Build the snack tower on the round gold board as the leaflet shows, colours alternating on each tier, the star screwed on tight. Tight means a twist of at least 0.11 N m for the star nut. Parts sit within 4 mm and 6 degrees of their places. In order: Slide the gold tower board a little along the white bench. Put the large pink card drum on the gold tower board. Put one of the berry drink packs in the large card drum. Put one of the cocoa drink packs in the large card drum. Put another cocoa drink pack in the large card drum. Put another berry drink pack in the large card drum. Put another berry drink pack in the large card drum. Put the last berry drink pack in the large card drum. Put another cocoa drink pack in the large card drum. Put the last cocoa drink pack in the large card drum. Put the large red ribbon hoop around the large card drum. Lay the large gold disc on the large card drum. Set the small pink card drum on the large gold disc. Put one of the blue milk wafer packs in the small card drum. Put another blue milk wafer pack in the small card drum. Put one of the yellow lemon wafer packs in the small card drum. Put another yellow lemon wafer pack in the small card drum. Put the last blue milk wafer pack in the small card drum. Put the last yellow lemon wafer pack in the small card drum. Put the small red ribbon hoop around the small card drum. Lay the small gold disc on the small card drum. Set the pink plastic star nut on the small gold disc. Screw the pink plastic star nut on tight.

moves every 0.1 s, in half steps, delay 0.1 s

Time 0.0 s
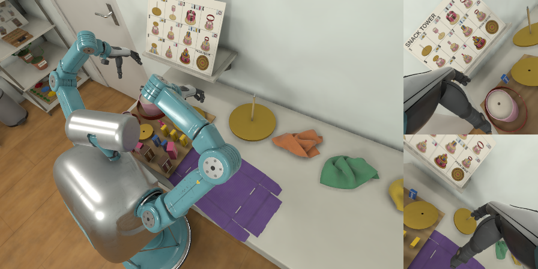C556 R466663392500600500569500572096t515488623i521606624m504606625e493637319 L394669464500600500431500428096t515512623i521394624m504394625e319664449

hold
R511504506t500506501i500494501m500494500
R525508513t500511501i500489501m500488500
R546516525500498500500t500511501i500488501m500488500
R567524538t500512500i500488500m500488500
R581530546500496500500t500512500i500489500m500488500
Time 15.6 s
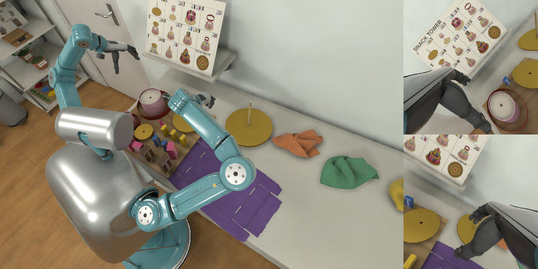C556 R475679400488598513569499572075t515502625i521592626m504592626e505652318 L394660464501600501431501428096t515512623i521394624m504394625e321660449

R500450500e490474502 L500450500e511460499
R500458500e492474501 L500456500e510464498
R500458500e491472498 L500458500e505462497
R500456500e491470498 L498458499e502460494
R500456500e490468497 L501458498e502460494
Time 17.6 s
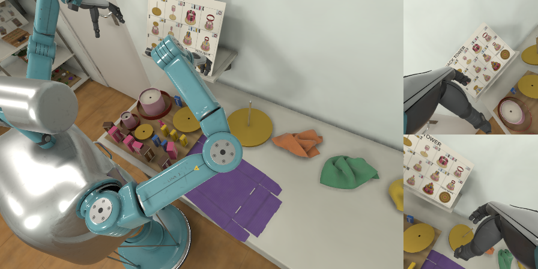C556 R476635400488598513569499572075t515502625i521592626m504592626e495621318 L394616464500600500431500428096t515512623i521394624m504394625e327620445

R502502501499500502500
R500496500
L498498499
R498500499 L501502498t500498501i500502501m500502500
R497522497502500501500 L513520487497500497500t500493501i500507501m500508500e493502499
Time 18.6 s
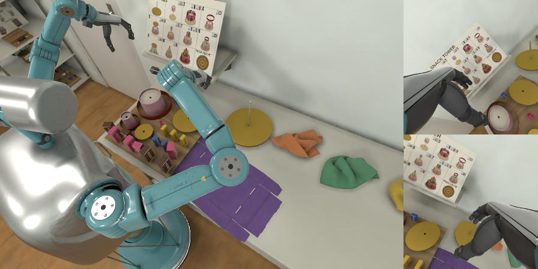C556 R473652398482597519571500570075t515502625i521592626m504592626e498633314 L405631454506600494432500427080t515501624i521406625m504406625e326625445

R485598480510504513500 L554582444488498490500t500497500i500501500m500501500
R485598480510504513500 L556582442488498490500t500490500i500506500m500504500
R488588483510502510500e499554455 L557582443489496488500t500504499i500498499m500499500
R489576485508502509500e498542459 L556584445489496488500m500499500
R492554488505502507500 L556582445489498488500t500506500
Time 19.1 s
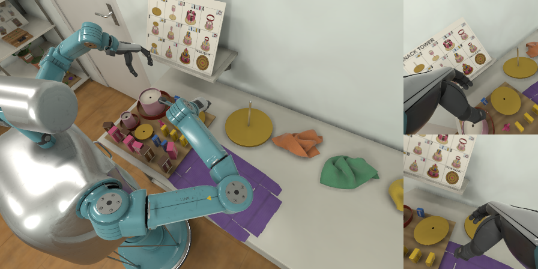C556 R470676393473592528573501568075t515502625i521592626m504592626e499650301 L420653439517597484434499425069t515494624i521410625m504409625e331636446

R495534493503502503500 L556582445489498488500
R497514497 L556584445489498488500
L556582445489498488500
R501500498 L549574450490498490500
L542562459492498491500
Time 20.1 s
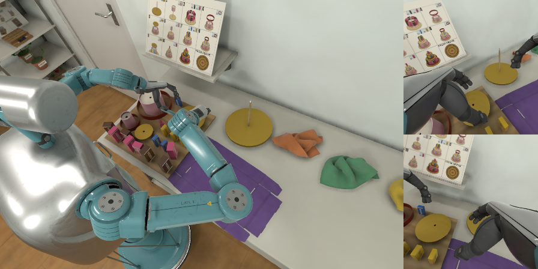C556 R468683392471591530574501567075t515502625i521592626m504592626e498655297 L441683418531591472436498423075t515498624i521408625m504408625e345658443

hold
B500501503
B501503512
B502505527
B503508541
B504511553
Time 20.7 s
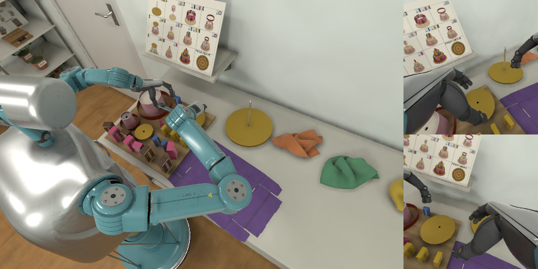C556 R463683398469591528570501571075t515502625i521592626m504592626e499655303 L435683423533591474441498420075t515498624i521408625m504408625e340658443

B504513561
B504514567
B505514569
B505514568
B504513564
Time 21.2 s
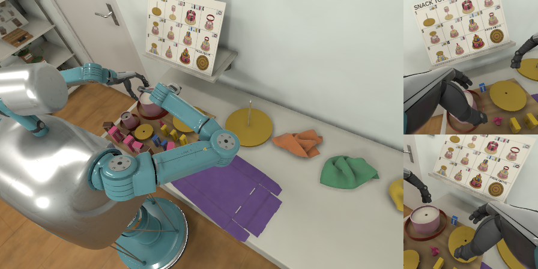C556 R437683425463591520550501587075t515502625i521592626m504592626e495655340 L403683442539591483462498407075t515498624i521408625m504408625e307658437

B503512557
B503510546
B503507533
B502503519
hold
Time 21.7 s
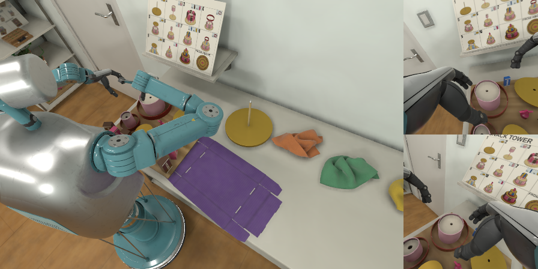C556 R413683440461591513534501594075t515502625i521592626m504592626e485655370 L377683451541591490480498402075t515498624i521408625m504408625e281658427

hold
hold
hold
hold
hold
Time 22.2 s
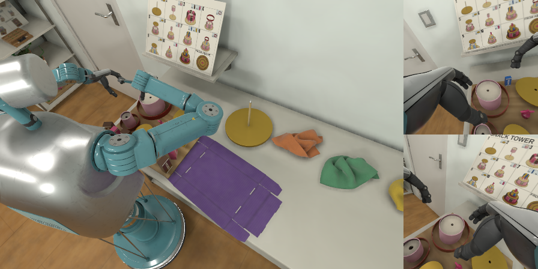C556 R413683440460591513533501594075t515502625i521592626m504592626e484655371 L377683451541591490480498402075t515498624i521408625m504408625e281658427

R503518515 L506518515
R505536535 L509536533
R508554553 L516554550
R510564563500498500500 L520564558
R512570567 L520570563
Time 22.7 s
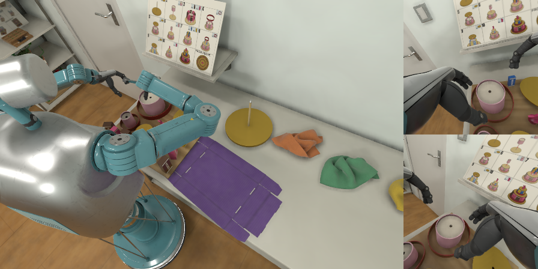C556 R414691448460591512533502594075t515502625i521592626m504592626e482658372 L379691458541591490480498402075t515498624i521408625m504408625e282661426

R512570567 L520570563501498498500
R510568563 L518566559
R509562555e473516520 L515562551e527516502
R506550534 L507550532
R503536515 L504536514
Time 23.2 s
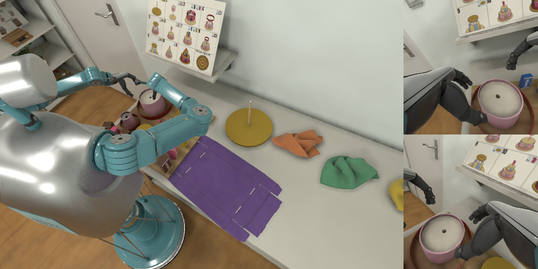C556 R417709464460591511532502595075t515502625i521592626m504592626e475665377 L384709473541591490480498402075t515498624i521408625m504408625e290667426

R500520503500500500500 L502520501
R500508500
L500500500
hold
hold
hold
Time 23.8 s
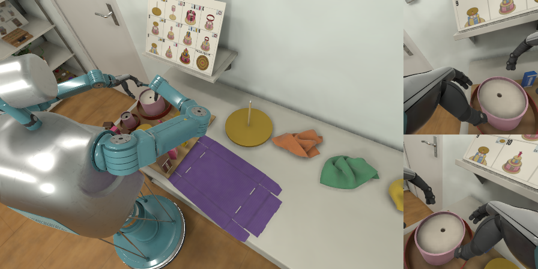C556 R417713465460591512532502595075t515502625i521592626m504592626e473666378 L384713474541591490481498402075t515498624i521408625m504408625e291669426

R500518500 L503518500498500499500
R497536500502500501500 L506536499
R497544500 L506544499
R497540500 L504540498500498500500
R496530502 L504532498
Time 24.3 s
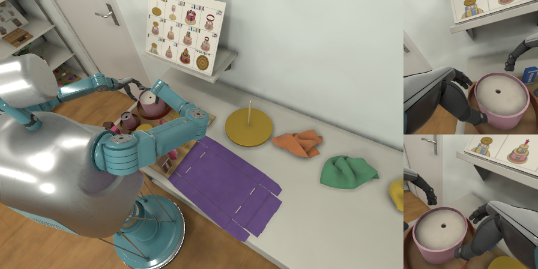C556 R417720465460591512532502595075t515502625i521592626m504592626e472669377 L385720474542590490481498402075t515498624i521408625m504408625e293671425

R493522502 L508522496500500500500
R489512504 L513512497
R485506503 L515504497
R483500504 L517500496
R483500504 L515500494
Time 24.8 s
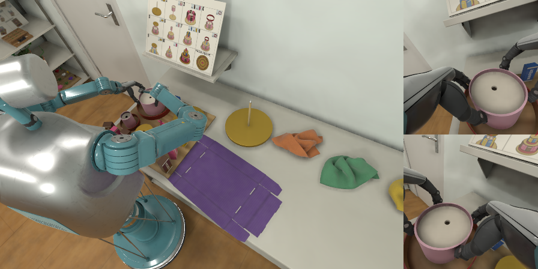C556 R414724466460591512532502595075t514502624i521592626m504592626e469672377 L388724473542590490481498402076t515498624i521408625m504408625e296674424

Rt502500500 L513500497
L510500498
Rt504501500 Lt504499500
Rt505502500i502498500 Li502502501
R492498501 Lt505498501
R492496501t506502501i502497500 L507498495t506497501i502503501
R492484501 L507486495
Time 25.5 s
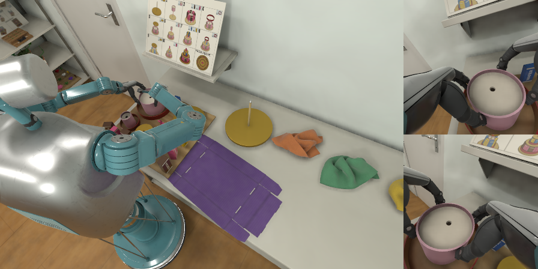C556 R413724466460591512533502594077t513501624i520594625m504592626e468673378 L389724473541590490481498402078t513500624i521406625m504408625e297674424

R492468501t507503501 L507468495t505497501i501502501e498484509
R490444500i502497501e511472509 L507444495t503493501i500504501m500502500e494472513
R487424494t507504501i502496501e514464511 L502426491t503489501i500508501m500504500
R480412483t507504501 L497410482t504483501i500512501m500506500
R474406475 L490404471t505482500i501514500
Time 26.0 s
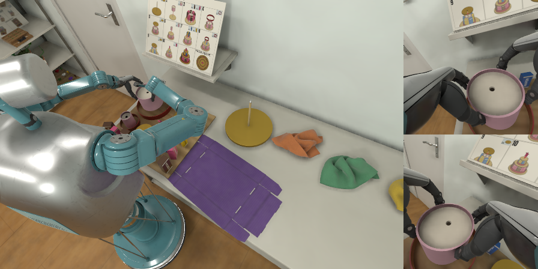C556 R413711466460591512533501594077t514501624i521593625m504592626e470668379 L388711472541591490482498402075t511498624i520406626m504411625e295670426

R470402470t507504500i501495501 L485402464t506485500i501513500
R470402467499496502500t505502501i501496501 L485402462498500499500t506489501i501511501m500500499
R470404467t502505501i500495501m500498500e508456515 L485402462t507494501i501508501m500498500e481458513
R470404467t501510501i500492501m500497500e505454519 L485404462t507496501i501507501m500497500e486454514
R470404467t502515500i500489500m500495499e499456520 L485406464500500500500t506497501i501505501e487456513
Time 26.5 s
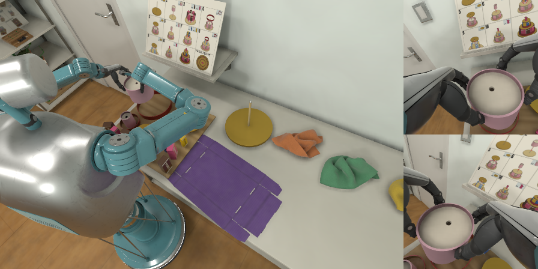C556 R407686458460591512532501595076t513501625i520594626m504591626e474658381 L382686464542590490483497402073t511497624i520405625m504413625e288660429

R470410470t505520499i500485500m500494499e495458519 L484412466t505498500m500498500
R475430474t506517500m500496500e494466516 L489428473
R481450482t506511501i501488501m500499501e495476512 L494450479t505493500i501508500m500501500
R486470491500498503500t506506501i501491501m500502501e496486507 L499470486t505493501i502507501m500501500
R488482495t506504501i501493501m500503500 L502482491t505495501i502505501m500499500
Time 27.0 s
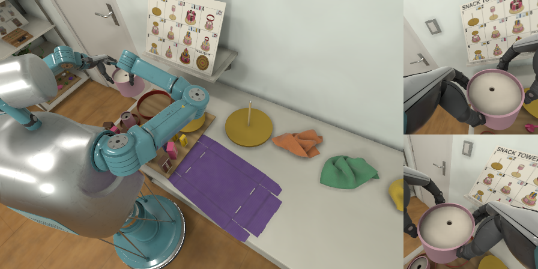C556 R403668451460591512532502595070t511504625i520594625m504585625e474649385 L378668458541591491483498401075t511498624i519406625m504411625e285651431

R491492495t507503501i501494501m500503500 Lt505497501i502504501
Rt506502501i501495501 Lt505498500
Rt506502500 Li501504500
Rt506504500 Lt506496501i501506500
Rt507508501i502492501m500499500 Li501504500
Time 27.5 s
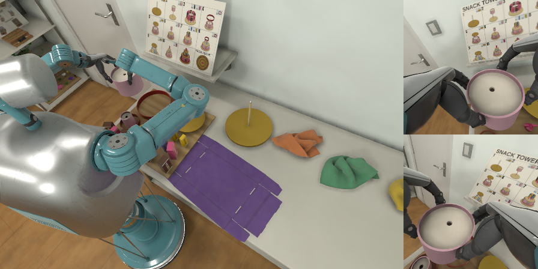C556 R402667451459591512532502595074t511502624i519594625m504588626e474648385 L378667457541591491483497401076t511499624i520406625m504410625e285650431

Lt506497501i501503501
Rt506504501i501494501m500501500 Li501502501m500499500
Rt506503500i501495500 Lt505498500 B499496499
Rt506502500 Lt506497500i502504500 B497489499
R496498499t506504501 Lt506495501i502506500m500501500 B496481499
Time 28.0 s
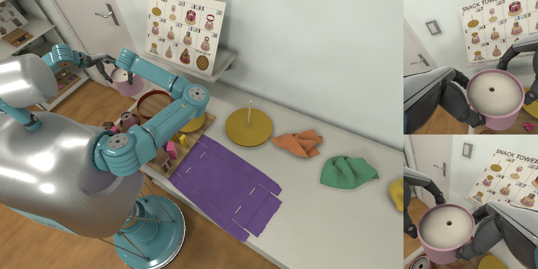C556 R403667450459591512532502595074t512502624i519594625m504589626e474648385 L379667457541591490483497402077t511499624i519406625m504409625e286650431

Rt506504501 Li502504500 B494474498
Rt505503501i501496501 Lt506496501i501503501 B492467498
Ri501497501 Lt506497501m500499500 B491460497
Rt505502501m500501500 Lt505498501i501503501 B490454497
B488449496
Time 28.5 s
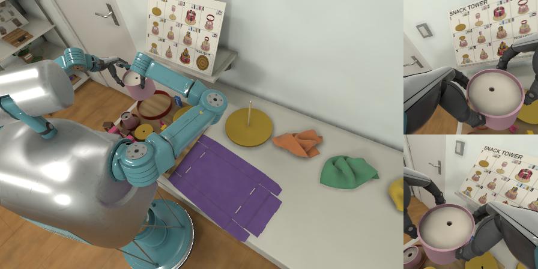C556 R420667441460591512532502595075t512502624i519594625m504589626e489648377 L396667448541591490482497402077t511499624i519406625m504410625e301650424

Rt506506501i502494501m500499500 Lt506497500 B487445496
Rt506510501i502491501m500498500 L505498494t506493501i501506501m500502500 B486441496
Rt506516500i502488500m500496499 Lt506489501i501509501m500503500 B486438496
Rt506516500i501487500m500496499 Lt506491501i501507501m500502500 B485435495
Rt506513501i501489501m500498500 Lt506495501i502506501 B484434495
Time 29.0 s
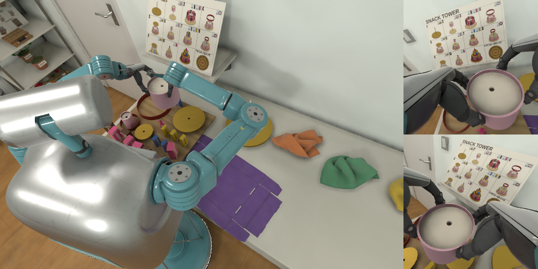C556 R452667424460591513534502594071t512504625i519594625m504587625e518648359 L428667431541591489480497402074t511497624i519406625m504411625e331650409

Rt507507500i501491501m500501500 Lt506497500i502505500m500499500 B484433495
Rt507504500i501493501m500503500 Lt506498500i502504500m500498500 B485434496
Rt506503500i501494500m500503500 Lt505499500 B485435496
Rt506502501i501495501 Li501503501 B485437495
B486439495
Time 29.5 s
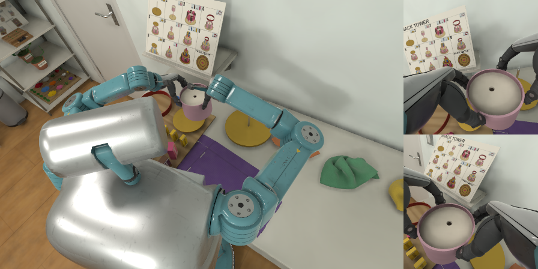C556 R487667404460591513536502593074t512502624i519594625m504588625e552648337 L463667411541591489479497402077t511499624i519405625m504410625e366650391

Rt505502501i501496501m500501501 Lt505499501m500499500 B487443496
Rm500501500 B488448497
Rt505503500 Li502502500 B489453497
Rt506507501i502494501m500499500 Lt505497501i502503500 B490458497
Lt506494501i502505500m500501500 B492464497
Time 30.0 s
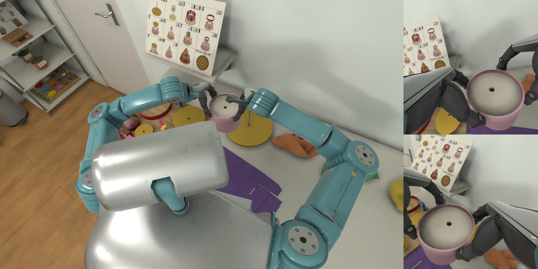C556 R515667387460591514537502593075t512501624i519593625m504589625e580648319 L491667395540591488477497403078t511500624i519406625m504409625e395650375

Rt506506501 B493471498
Rt506504501i501495500 B495479498
Rm500501500 Lt505496501i501504501 B497486499
Rt506503500i501496500 Lt505498501i501503501 B499493500
Lm500499500
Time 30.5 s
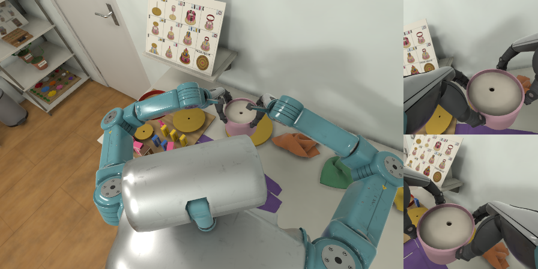C556 R527667380460591515538502593074t512502624i519593625m504589625e593648310 L503667387540591488477497403077t511499624i520406625m504410625e408650368

Rt505502501
Rt505502501i501497501m500501500 Lt506493501i501506501m500501500
Lt506489501i501509501m500503500
Lt506486501i501511501m500504500
Rt506506501i502494501m500499500 Lt506488501i501510501
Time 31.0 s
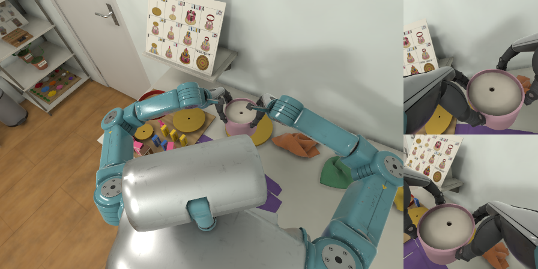C556 R527667380460591514538502593076t512501624i519594625m504590625e594648310 L503667388540591488477497403075t511498624i519406625m504411625e409650368

Rt506510501i502491501m500497500 Lt506491501i501508501m500501500
Rt506512501i502490501 Lt506494501i502507501m500499500
Rt506510501 Lt506496500i502505500m500498500
Rt506508501i501492501 Lt506497500m500497500
R496500507t506505501i501493501m500501500 L507500504
R504500527t506504500i501494500 L516500524t505498501i501504501
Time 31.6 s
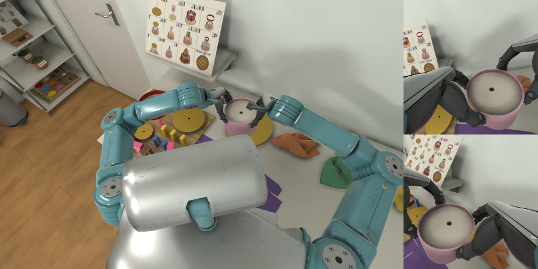C556 R527667380460591514538502593073t512503625i520594625m504587625e594648310 L503667388540591488477497403076t511499624i519406625m504411625e409650368

R513502550 L526502547500502500500i501503501
R524502574 L535502571t505498501m500499500
R530502590t506504501i501495501m500501500 L541502586
R530502595t505503501i501496501 L544502591t505494501i501506501m500501500
R532502596m500502500 L543502593t505490501i501508501m500502500
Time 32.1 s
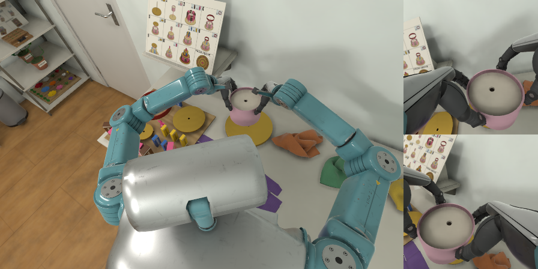C556 R534668397460591514537503593075t513501624i520594625m504588625e590647313 L510667405540591487476497403077t511499624i519406625m504409625e416649369

R530502595t504502501 L544502591t505489501m500503500
R528506585503500503500e458482532 L539504582503500500500t505490501
R517516558t505505501i501495501m500499500 L529516555t505492501i502507501m500501500
R507524532t505510501i501492501m500498500 L518524528t505494501i502506501m500499500
R497516513t505515500i501489500m500496499 L511518509t505496500i501505500m500498500
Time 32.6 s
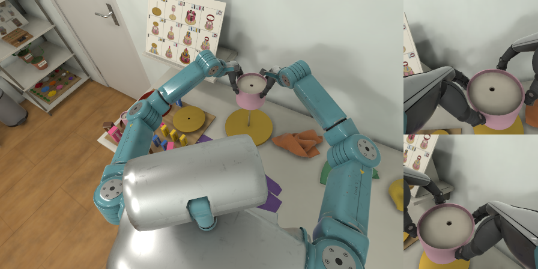C556 R542671417459590514537503593075t513502625i519594625m504590625e580644321 L518670425539591487476497403074t511498624i520406625m504412625e431646371

Rt505516500i501487501m500496500 Lt505497500
Rt505514500i501488501
Rt505509500i501491501m500501500 Lt505497501i501504501
Rt505505501i501492501 Lt505498501m500499500
Rt505503501i501494501m500503500 Lt504498501i501503501
Rt505502500i501495500
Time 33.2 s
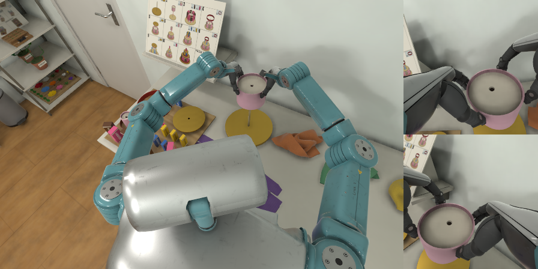C556 R542672418459590514537502593072t512504624i519594625m504586625e579645322 L518672426539591488476497403076t512499624i520405625m504410625e433647371

Rt505502500m500502500 Lt505495501i501505501
R494502501t505504500 L505502497t505490501i501508501m500502500
R494514501t505503501 L505514497t505487501i501510501m500503500e498504499
R494524501i501496501 L507524495e497506497
R494526501t504502501i501497501m500501500 L507524495t505490501i501508501
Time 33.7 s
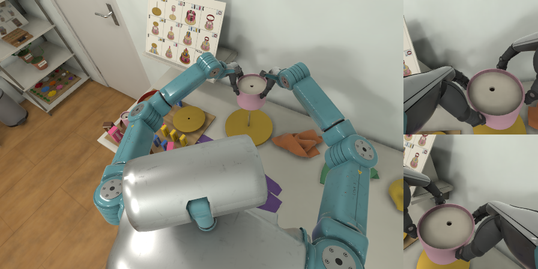C556 R542673418459590515538502593075t512502624i519594625m504589625e579646321 L518673426539591488476497403075t511498624i520406625m504411625e432648371

R494522501t504502500 L508522496t505492500
R493522499 L505522497t505494500i501506500m500499500
R493520499t505506501i502493501m500499500 L505520497t505496500m500498500
R494520501t504505501i502494501 L505520497t505497500i501504500
R494526501t504503500i501495500 L505526497t505497501m500498500
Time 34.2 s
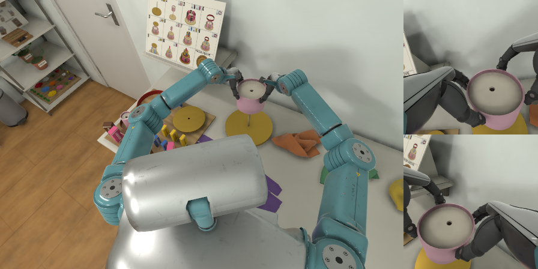C556 R542680418459590514538502593075t513502624i519594625m504590625e579649321 L518679426539591488476497403075t511498624i520406625m504412625e432650370

R494538501i501496500 L507538495t505498501i501503501
R493546502t504502500m500501500 L505546497t504498501
R492548501i501497501 L505550497i501502501m500499500
R493546499t504502501 L505548497
R494538501 L507538495t504495501i501505501m500501500
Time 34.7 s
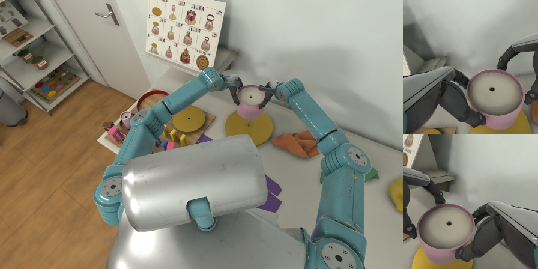C556 R542690418459590514538502593076t513501624i520594625m504590625e578654320 L518690426539591488476497403077t512499624i520406625m504410625e432655369

R494526501 L507528495t504492501i501507501m500502500
R493512499t503501500 L505514497t504490501i501509501
Rt504503500i501496500 Lm500502500
Rt504504500i501495500m500499500 Li501507500m500501500
Rt504503501i501496500 Lt504493500
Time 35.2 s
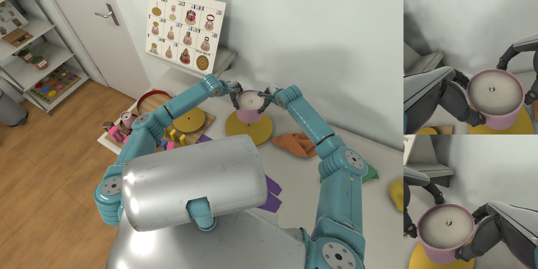C556 R542696418459590515538502593075t513502624i520594625m504590625e578657319 L518696426539591488476497403074t511498624i520406625m504412625e432658368

Rt504502501m501500500 Lt504494500i501506500m500499500
Rm500501500 Lt504496501i501505501
Rt503502500 Lt504497501i501504501m500498500
Rt503501500i501497500 Lt504498501i501503501
hold
Ri501497501 Lt505495500i501505500
R493498502 Lt505491501i501508501m500502500
R493500502 L507500498t505490501
R493500502 L507502498t504493501i501506501m500501500
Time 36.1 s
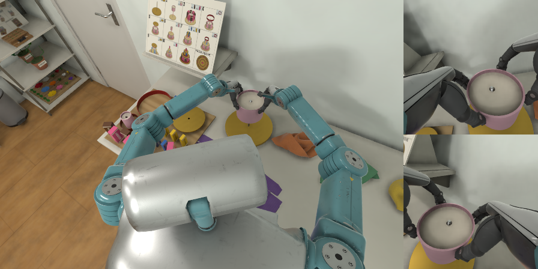C556 R542696418459590515538502593076t513501624i520594625m504590625e577657319 L518696426539591488476497403076t512499624i520406625m504410625e432658368

R493502502 L505502497t504496500i501505500m500499500
Ri501497500 L505502497t504497500i501504500
R492502501 L505502497t504498500i501503500m500498500
L505502497t504498501
Lt504498501
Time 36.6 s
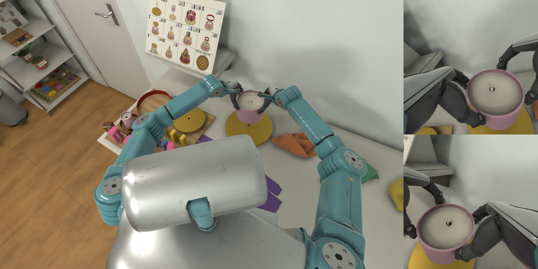C556 R542697418459590515538502593076t513500624i520594625m504590625e577657319 L518697426539591488476497403076t512499624i520406625m504410625e432659367

Li501502501
Lt504498501
hold
Lt504496500i501505500
Lt505492501i501507501m500502500
Lt505487501i501510501m500503500
Lt505489501i501508501
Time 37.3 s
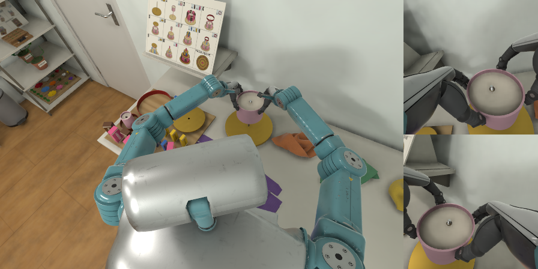C556 R542697418459590514538502593076t513500624i520594625m504590625e577658319 L518697426539591488476497403076t512498624i520406625m504410625e432659367

Lt504494501i501506501m500501500
Lt504496500i501505500m500498500
R494504501 L507504498t504498500i501503500
R493520499 L507520498t504498500m500498500
R493536499 L505538497t504498501
R493546502 L505546497i501502501m500499500
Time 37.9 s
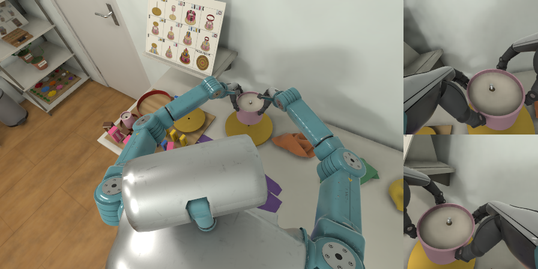C556 R542700418459590515538502593076t513501624i520594625m504590625e577658319 L518700426539591488476497403077t511499624i520406625m504410625e432660367

R493548502e490514500 L505548497t504498501e505516494
R494548501 L505548497e507514495
R494548501 L505548497t505494500i501506500m500501500
R493548499 L505548497t505489501i501508501m500503500
R493544499 L505546497t505486501i501510501
